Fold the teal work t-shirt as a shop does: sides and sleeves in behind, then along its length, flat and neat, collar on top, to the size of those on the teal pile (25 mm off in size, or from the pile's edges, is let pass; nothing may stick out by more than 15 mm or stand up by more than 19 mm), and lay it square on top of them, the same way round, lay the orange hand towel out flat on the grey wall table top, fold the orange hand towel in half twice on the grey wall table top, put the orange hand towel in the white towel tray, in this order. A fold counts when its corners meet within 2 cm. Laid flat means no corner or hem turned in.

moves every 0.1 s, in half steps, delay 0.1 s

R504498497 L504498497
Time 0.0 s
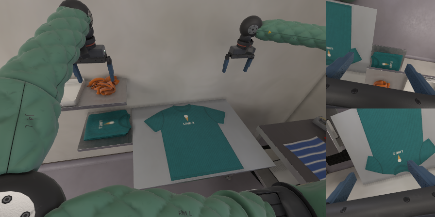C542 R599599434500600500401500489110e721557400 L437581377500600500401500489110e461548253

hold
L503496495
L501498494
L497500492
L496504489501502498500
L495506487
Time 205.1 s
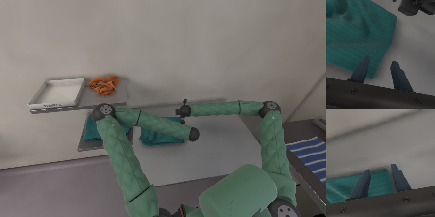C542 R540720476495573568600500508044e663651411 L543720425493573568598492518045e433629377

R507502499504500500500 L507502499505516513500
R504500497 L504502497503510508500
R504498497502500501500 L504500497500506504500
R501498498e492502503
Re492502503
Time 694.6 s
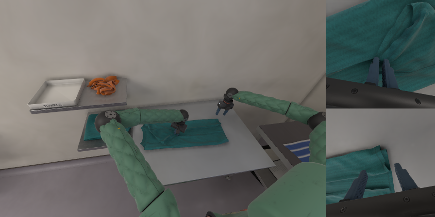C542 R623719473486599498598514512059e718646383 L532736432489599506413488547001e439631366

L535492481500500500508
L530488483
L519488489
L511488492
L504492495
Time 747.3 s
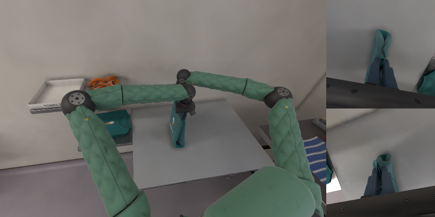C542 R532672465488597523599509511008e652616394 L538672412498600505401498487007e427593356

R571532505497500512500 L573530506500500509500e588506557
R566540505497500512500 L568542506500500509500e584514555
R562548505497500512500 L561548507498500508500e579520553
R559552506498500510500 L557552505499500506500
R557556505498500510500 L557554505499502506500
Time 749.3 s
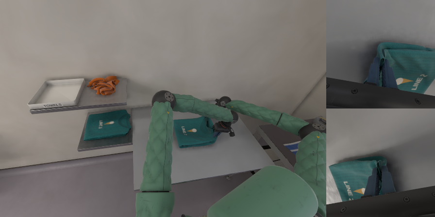C542 R596728472454588516589545510008e706658371 L602727420474597502404474488007e505619387

R530524501500500504500 L530524501501500503500e550540506
R520514500500500504500 L521514503
R509508500 L511506501
hold
hold
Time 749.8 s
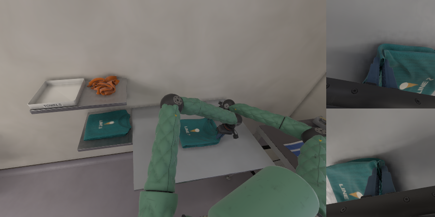C542 R601732472452586515588547510008e709662369 L607732421473596502404473488007e512623388

R499494497
hold
hold
R497496496 L497498496
R495496497 L495498497
hold
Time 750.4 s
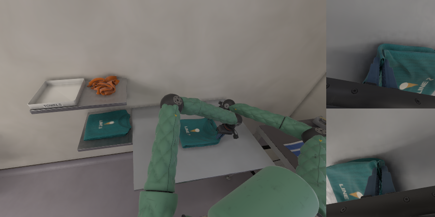C542 R601732472452586515588547510008e709661369 L607732421473596502404473488007e511623388

L496496498
hold
hold
R499498497 L501498498
R501500498499500497500 L504500497
R505504498500500496500 L505504498501500498500
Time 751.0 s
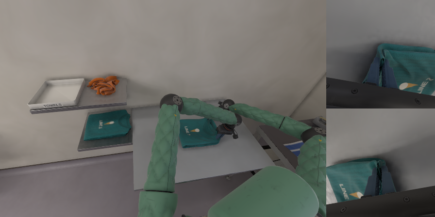C542 R601732472453587515588546510008e708661369 L607732421473596502404473488007e512623388

R507504499501500494500 L507506499
R510506498501500494500 L509506500502500496500
R507504499501500494500 L509506500500500496500
R507504499501500494500 L505504498
R503502499 L504502497501500498500
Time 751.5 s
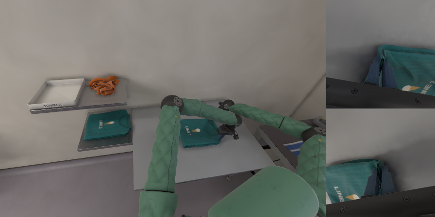C542 R603735473457589515590542510008e708661370 L610735421475597502404476488007e512626389

R502500496501500498500
hold
R499496497
hold
hold
R499496497501500498497 L498498499501500498497
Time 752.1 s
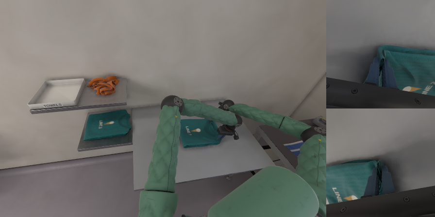C542 R604735473458589516591541511008e708661369 L610735421476597503404476488007e512626388

L501498498501500498504
R501496498 L501496498
R501498498499500497509 L501496498500500500509
R501498498500500496500 L501496498501500498500
R501496498502500496511 L501498498499500497507
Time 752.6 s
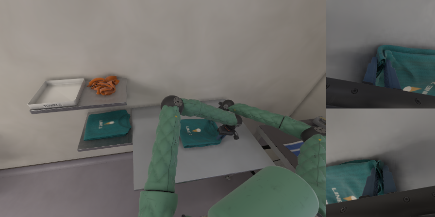C542 R604735473460590516591539511015e708660370 L611735421477597503403477488015e512626389

R501496498502500496500 L501496498499500497500
R501496498500500496505 L501496498502500496505
hold
R501494498501500498500 L499496497501500498503
R501494498501500498500 L502496496
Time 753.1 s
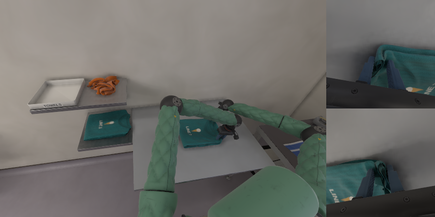C542 R605735473462591516592537511028e708660370 L611735421479598503403479488030e511626389

hold
R499496497501500498500
R499496497501500498503
hold
hold
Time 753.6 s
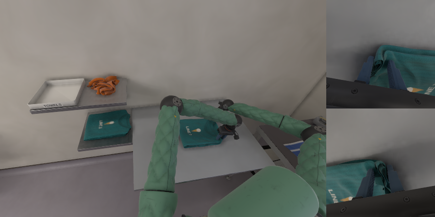C542 R605735473463591516593536511031e708659370 L611735421479598503403479488030e511626389

R498496499500500500497
hold
hold
R497496496
hold
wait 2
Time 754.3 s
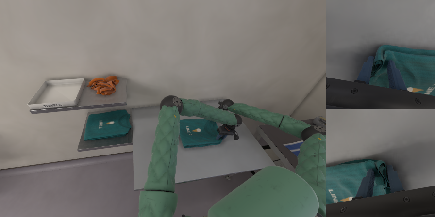C542 R605735473463591516593536511028e708659370 L611735421479598503403479488030e511626389

R507496499500500500503 L505498498501500498500
R515498501 L515498501
R526498501501500498500e500502500 L526498501500500496500e526522501
R533498500502500496503 L532498502500500496500e533524500
R545494503501500494500 L542496504501500494500e538528500
R550496502500500491507 L549494503502500492508
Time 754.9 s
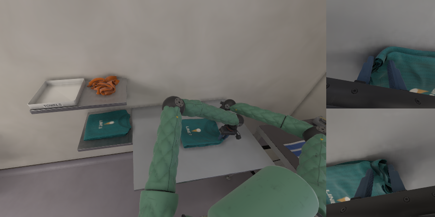C542 R611735474464592517593534511032e710658368 L618735422482598503402482488030e517628388

R543482503502500487500 L545480503502500490500
R530466501502500486505 L531466504503500488514
R509450500501500485500 L511452501502500490500
R493446497500500487504 L493446497502500492503e485488499
R478448496498500490500 L476450495e480484500
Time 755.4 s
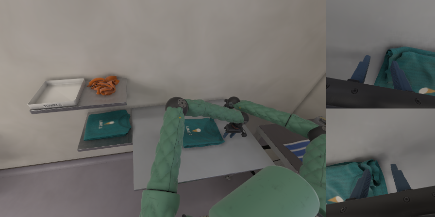C542 R619728475475595517596524511048e711653367 L626728423490599505401490487047e516626388

R471454495497500492500 L469454494500500496500e475488501
R471460495496500494500 L469460494
R474468494498498495500 L474468494499500497503
R479474497 L480476495
R484480497499500497503 L486482496
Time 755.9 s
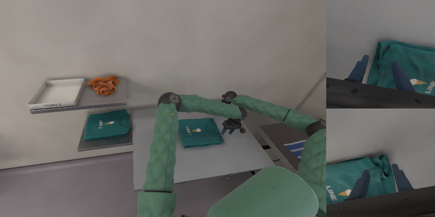C542 R613719474480597515598518512048e707648371 L619718422493600505401493488050e507619387

R493488497 L491488496
hold
R499496497
hold
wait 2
R492502498 L495502497
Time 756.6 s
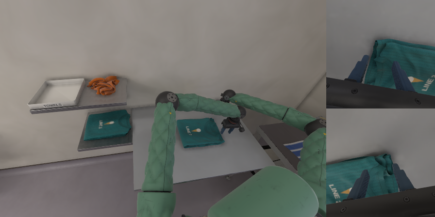C542 R612717474481597515598517511051e706647371 L618717422493600504401493488050e506619387

R486508498 L490508498
R478514496 L483516499501500503500
R472518498498500499497 L479522497499500506497
R466526497497498496500e463512531 L475530497498500508500
R466536497e464512529 L473538496500500509500
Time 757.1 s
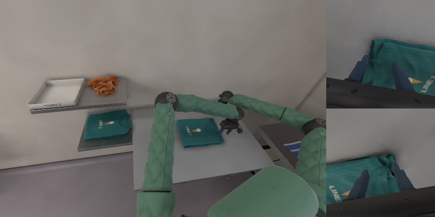C542 R607721474481597514598517511051e702649375 L615721422490599504401490488048e505621388

R473544496497500496500 L478546496500500509500e519532507
R484544497 L486548496499500506500e525536507
R493540497 L495544497
R497538496 L499536497
R499526497 L499524497
